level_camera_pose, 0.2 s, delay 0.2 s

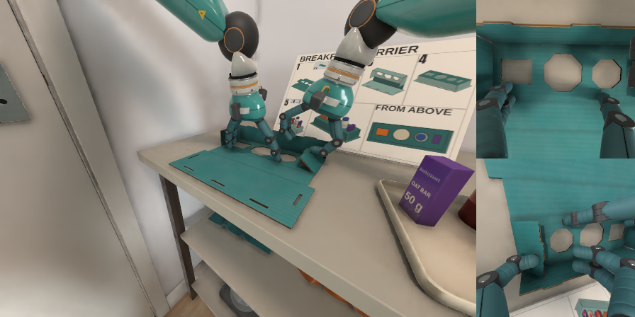R 150 135 360, -24 95 21, -75 -32 58, 46, tips 0 -32 131, 12 30 130, -12 30 130. L 36 155 392, 15 96 22, 77 2 -64, 126, tips 0 75 146, 12 -74 146, -12 -72 147. Base. Head 34 25. Camera 174, 0 43 90, 100 0 0
R537534340476595521425468558046t500500500i500500500m500500500 L509539348515596522577502436126t500500500i500500500m500500500 B500500500 E500500

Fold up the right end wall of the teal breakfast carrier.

R545529334492599507421489561046t500500499i500501500 L508543348513597522576504436126t500498501m500500501
